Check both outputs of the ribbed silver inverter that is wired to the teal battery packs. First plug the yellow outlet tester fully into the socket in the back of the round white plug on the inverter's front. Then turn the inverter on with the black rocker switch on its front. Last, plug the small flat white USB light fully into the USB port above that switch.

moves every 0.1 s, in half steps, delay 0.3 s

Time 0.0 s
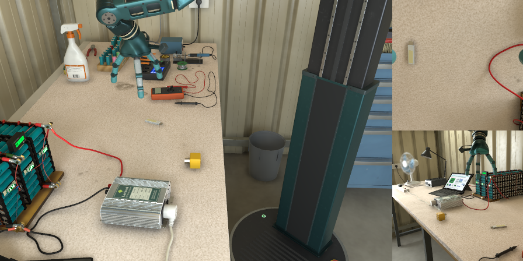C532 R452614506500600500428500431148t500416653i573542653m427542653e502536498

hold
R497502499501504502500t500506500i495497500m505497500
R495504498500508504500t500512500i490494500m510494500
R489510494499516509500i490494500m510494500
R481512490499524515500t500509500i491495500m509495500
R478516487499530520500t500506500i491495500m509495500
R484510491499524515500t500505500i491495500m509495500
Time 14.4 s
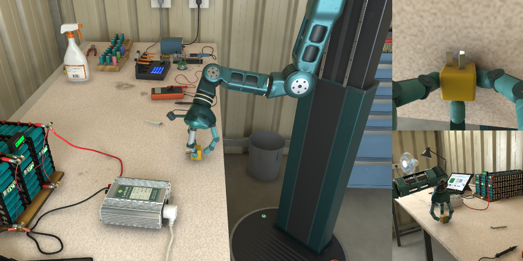C532 R501665487499599490550509586028t500473652i526515652m490506646e576611505

R501474470t500519492i475485487m504498499
R501474446500502500500i475485487
R501480425499504498500i475484487m505497497
R501486408500504500500i475484488m506497497
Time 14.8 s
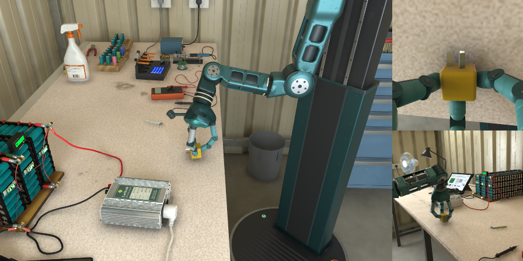C532 R501662485499599490550509586027t500474652i525515652m491505645e576611505

R502492400500504500500i475484487
R502494399498506501500t500522490i472482485m509495495
R500496399498506501500t500525488i469481481m512493492
R502500400498504501500t500527486i467479479m515492490
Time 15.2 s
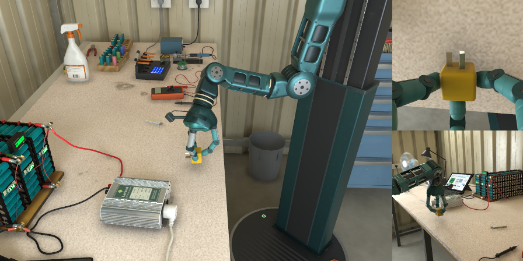C532 R501658469499600490552509585028t500474652i526515652m491505646e574611501

R502502400498504501500i467479479
R502504400500504500500i467479479m513492491
R502504399500504500500i467478479
R500508401498506501500i467478479
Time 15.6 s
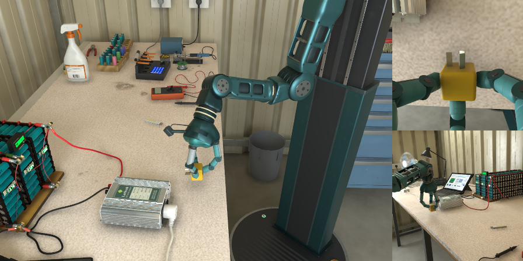C532 R502658447499599490556509583027t500474652i525515652m492505646e570610496

R498512406498506501500i467478479
R494512423498504501500i467478479
R487510445i467478479
R486508469498502501500i468478479
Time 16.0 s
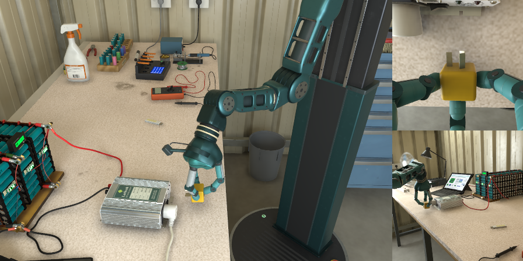C532 R502660424499600490559508580027t500474652i525515652m492505646e564606486

R486506486i468477479
R490502497t501524489i470479482m510494494
Rt501519492i477482487m504498498
Rt501519492i477482487
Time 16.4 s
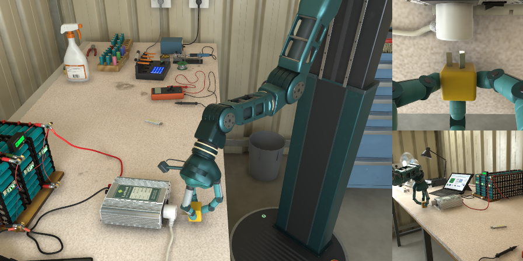C532 R499662415499599490560509579027t500474652i525515652m492505646e560603480

Rt501519492i477481487m505498498
Ri477481486
R498500501501500502500i477481486
R496500500504502505500i477481487m506497497
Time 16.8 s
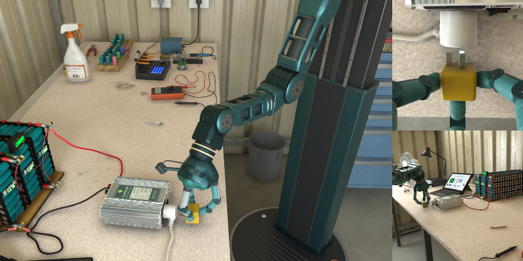C532 R499662415499599489560509579028t500474652i525515652m491505646e559603480

R495500498505504507500i477481487m506497497
R495500498505504509500i477481487
R496500500t501520491i477481486
R498500501501502504500t501520491i477481486m505497497
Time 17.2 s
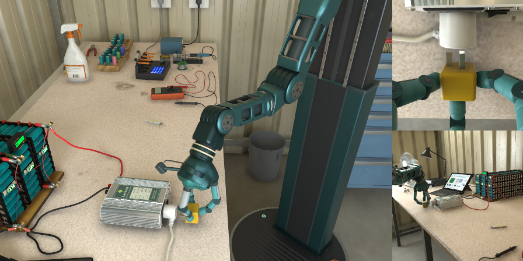C532 R498662415496600491561509579028t500474652i525515652m491505646e560603479

Rt501520491i477481486
Rt501520491i477480486
Rt501520491i477480486
R500500500501500497500t501520491i477480486
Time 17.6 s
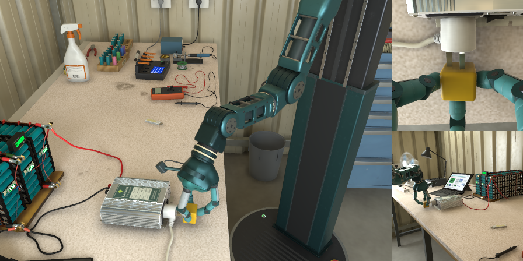C532 R497662415492599493562510578028t500474652i525515652m491505646e560603479

R498500501t501520491i477480486
R496498501499498498500t501520491i477480486
R494500502499498498500t501520491i477480486
R494500500t501520491i477480486m505498498
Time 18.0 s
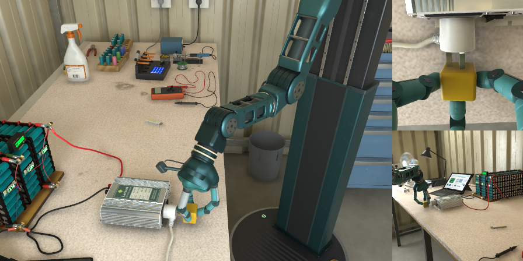C532 R497662415493600493562509578028t500474652i525515652m491505646e560603479

Rt501520491i476480486
Rt501520491i477480486
R496500500t501523489i473478483m508496495
R496502500t501523489i473478483
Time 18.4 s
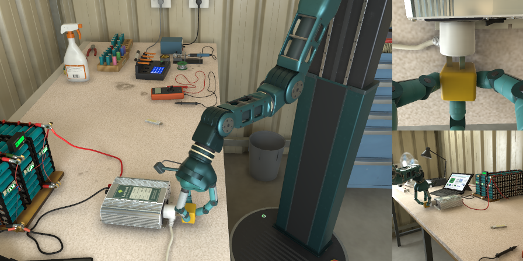C532 R497662416494600493561509578028t500474652i525515652m490506647e559603478

R496504501t501525488i471476481m510494494
R500504500t501523489i473478483m507496496
Rt501520491i476479485m504498498
Rt501523489i473478483m507497496
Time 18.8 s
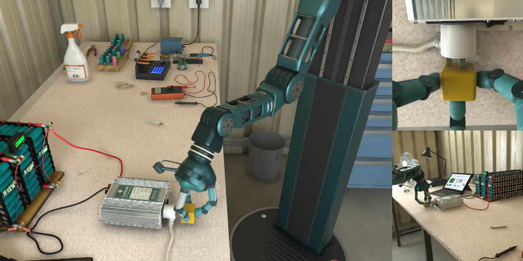C532 R496663415494600493561509578028t500474652i525515652m491505646e558602478

R500498500t501520491i476479485m504498498
R500496500t501520491i476479485m504498498
R500494500t501520491i476479485m504498498
Rt501521491i476479485m504498498
R498498501t501521491i476479485m504498498
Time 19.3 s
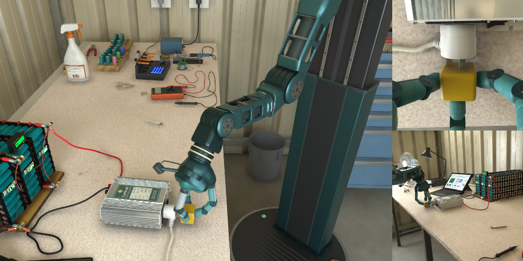C532 R496663415494600493561509578028t500474652i525515652m490506646e558602478

R498500501t501521491i476479485m504498498
R496502501t501521491i476479485m504499498
Rt501521491i476478485
R496500501t501521491i476478485
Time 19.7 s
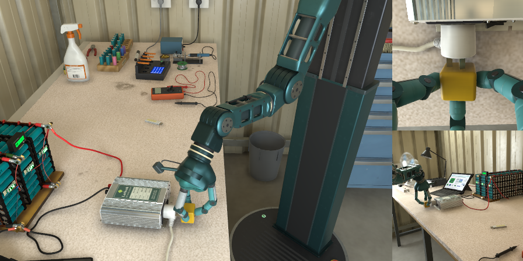C532 R496662415494600493561509578028t500474652i525515652m490505646e558602478

R494500500t501521491i476478485
Rt501522490i475477484m505498498
Rt501525488i472476481m508496495
Rt501527486i469475478m511494493
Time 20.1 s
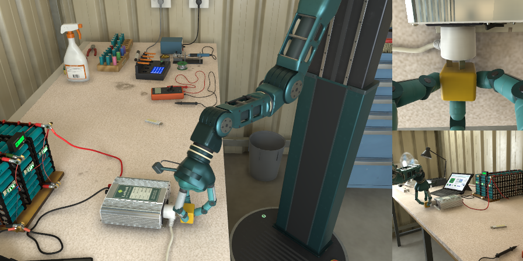C532 R495663416494600493561509578028t500474652i525515652m490506646e558602478

Rt501528485i468474476m512493492
R498500501t500489500i503500499m493504499
Rt500486500i509505500m493504499
Rt500486499i509505499m493504499
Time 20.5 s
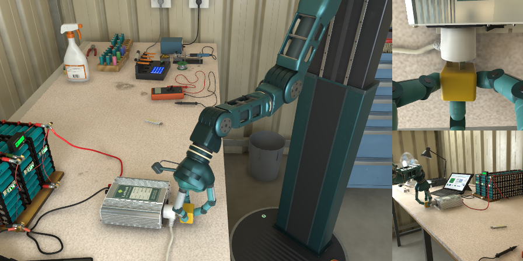C532 R495662416494600493561509578028t500474652i525515652m491505646e558602478

Rt500485499i511506500m492504499
R500500500t500496500i506503500m486508505
Rt500501501i501501501m485509505
Rt500505502m485509505
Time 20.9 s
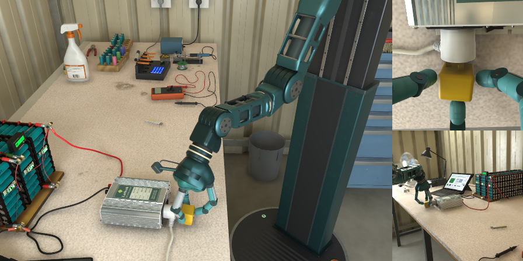C532 R495662416494600493561509578046t500461651i532518652m485509645e558602478

Rt500504501i498499501m484509503
Rm484509502
Rm487508502
Rm490506502
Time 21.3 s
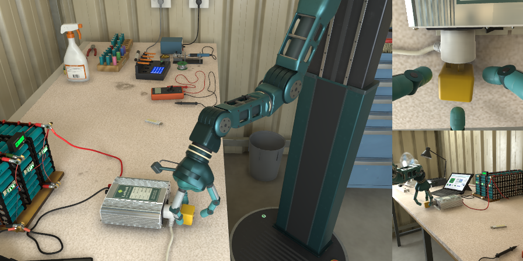C532 R495662416494600493561509578061t500460652i535520652m469518649e558602478

hold
hold
R496500500502500499500
R488500502503500497500
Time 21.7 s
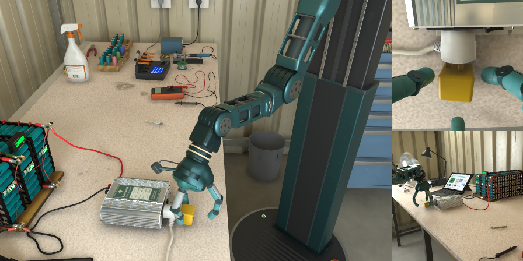C532 R495662416494600493561509578072t500461652i534520653m453527652e558602478

R480500503505500496500
R475500503505498496500
R475502501507498495500
R475500503507498495500
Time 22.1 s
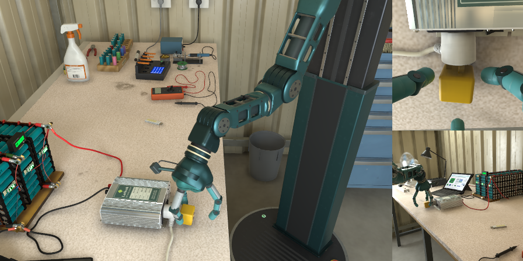C532 R493663416496600495562506579073t500461652i534520653m452528653e555600476

R480500503505498496500
R485500501503498497500
hold
hold
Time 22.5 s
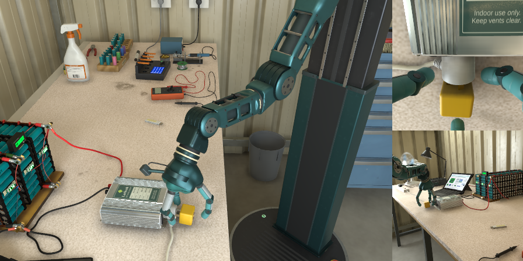C532 R488663417499600499561501580073t500461652i534520653m452528653e549596473

R501500502
hold
Rt500503500i497498500m502499500
Rt500508500i492496500m507496500
Rt500512500i489494500m510494500
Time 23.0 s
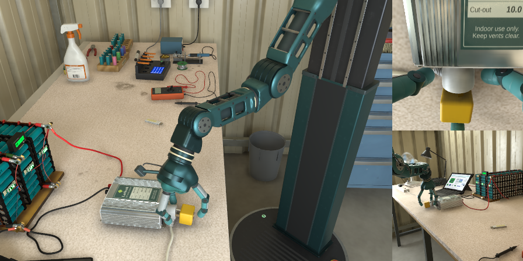C532 R487663417500600500560500580073t500461652i534520653m452528653e548595472

Rt500512500i489494500m510494500
Rt500512500i489494500m510494500
Rt500501499i498499499m501499499
Rt500510495i486492493m514492496
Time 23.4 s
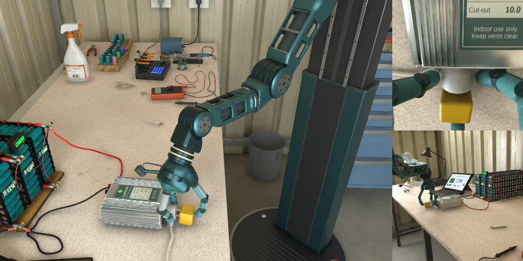C532 R487663417500600500560500580054t500471653i525515653m459523653e548595472

Rt500520490i474485484m527484491
Rt500528486i467481478m535480485
R500500500500498500500m531482488
R498498501500496500500i468481479m525486490
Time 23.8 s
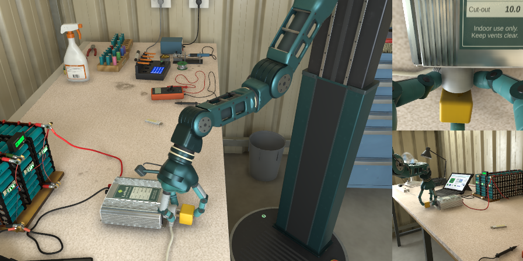C532 R487663417500600500560500580046t500473652i523514652m466519651e548595472

R498498501500496500500i468481479m521488492
Ri468480479m518489493
Rt500527486i469480479
Ri469479479
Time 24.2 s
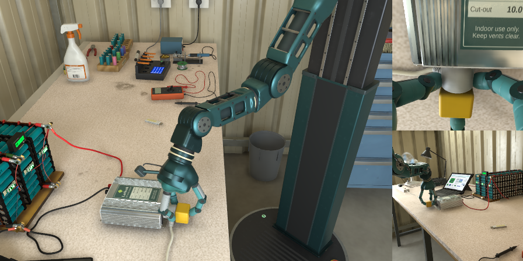C532 R487663417500600500558500581041t500473652i523513652m472516650e548595473

Ri470479479
Rt500526487i470478479m518489493
Ri470478479m518489493
Ri470477479m518489493
Rt501527486i471477478m518489493
Rt501527486i471476478m518489493
Rt501527486i471476478m517489493
Rt501520491i477481485m513492496
Rt500507498i492493497m505497499
Rt500499500i501500500m499500500
Rt500499500
Rt500499500i501501500m499501500
hold
hold
Rt500500499i500500499
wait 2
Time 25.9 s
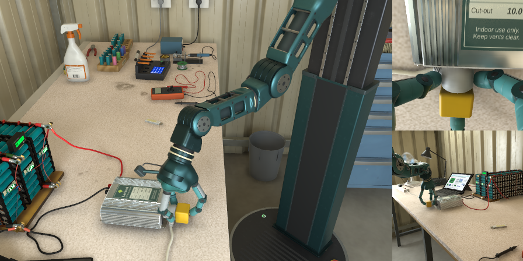C532 R487663417500600500558500581048t500470652i526515652m468519651e548595473

Ri499499499m500500499
Rt500501501i501501501m497501502
Rt500503501
hold
Rt500504499i494496498m506497499
Rt500513494i480489491m520489493
Rt500522489i470483483m531482486
Rt500524487i469482481m530483484
R500500500t500524488m528483485
Ri471483482
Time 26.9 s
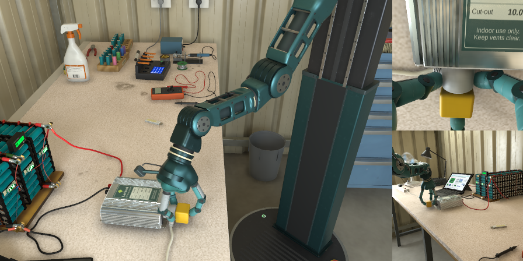C532 R487663417500600500558500581042t500473651i524514651m471517651e548595472

Ri471483482m527484486
Rm527484486
Rt500518492i477486488m521487491
Rt500506498i492495497m507496498
Rt500499500i501500500m499500500
Rt500499500
Rt500499500i501501500m499501500
Rt500498500i501501500m499501500
Rt500493500i506504500m495503500
Rt500488500i510506500m492505500
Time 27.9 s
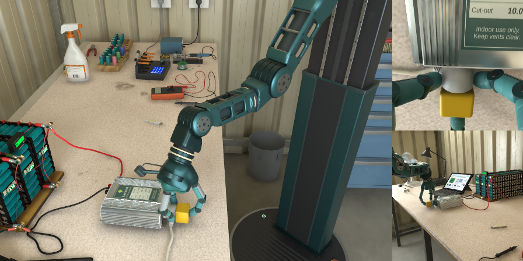C532 R487663417500600500558500581046t500471652i526515652m470517651e548595472

Rt500491501m493504501
Ri505503501m497502501
Rm501499501
R500494500
R503488501
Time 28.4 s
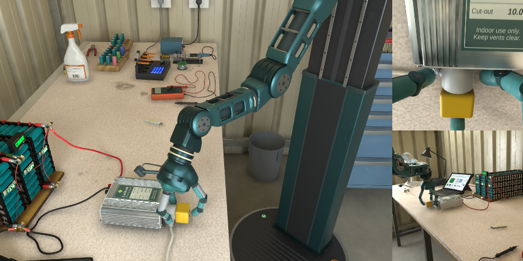C532 R487663417500600500558500581065t500460652i534520652m463521652e548595472

R503478503
R503468503501500502500
R500462504500498506500
R494464507499494513500
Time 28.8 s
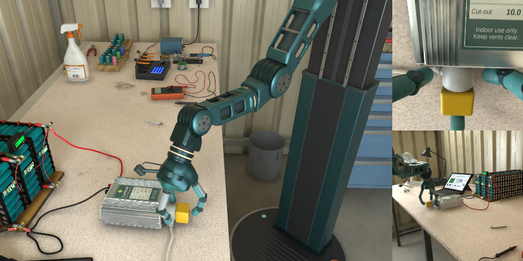C532 R487660417500600500558500581065t500460653i535520653m465520653e548596473

R485466510498490522500
R477468513498488529500
R473474515499488530500
R470478516500488532500
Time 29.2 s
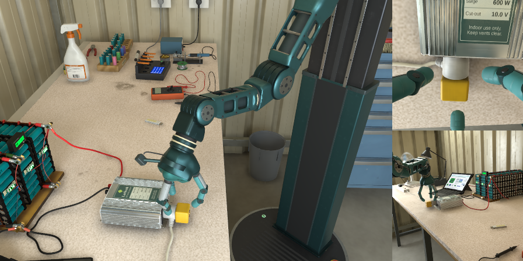C532 R485653418490600499555506584065t500460653i535520653m465520653e552599476

R468482517500486534500
R470486516500486534500
R473490515500488532500
R476492511501490530500
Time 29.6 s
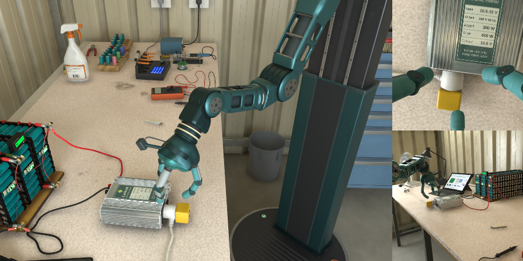C532 R479647421468594496543519588065t500460653i535520653m465520653e556602480

R484496508500492523500
R490498506502494516500
hold
hold
